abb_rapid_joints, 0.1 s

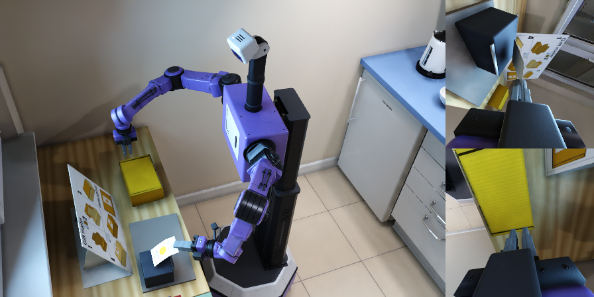R joints 76 46 99 90 -65 -108 -19, 548 -228 164, 0 0 -100, 99 11 0, 13. L joints 133 54 -24 127 -102 78 61, 416 313 153, 85 -48 -22, 26 1 97, 0. Torso joints 759. Base. Camera 539 1340 1629, -20 -70 -69, -97 24 3
T_ROB_R: MoveAbsJ [75.8,46.4,99.1,90.4,-65.2,-107.8,-18.7], vmax, fine, tool0;
T_ROB_R: g_MoveTo 13.2;
T_ROB_L: MoveAbsJ [133.4,53.9,-24.1,127.0,-102.3,78.4,61.3], vmax, fine, tool0;
T_ROB_L: g_MoveTo 0.2;
Set_torso [758.9];
Set_base [0.0,0.0,0.0];

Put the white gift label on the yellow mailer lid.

T_ROB_R: MoveAbsJ [75.8,46.4,99.1,90.4,-65.2,-107.9,-18.7], vmax, fine, tool0;
T_ROB_L: MoveAbsJ [132.5,53.4,-15.3,135.1,-89.9,75.0,51.7], vmax, fine, tool0;
T_ROB_L: g_MoveTo 0.1;
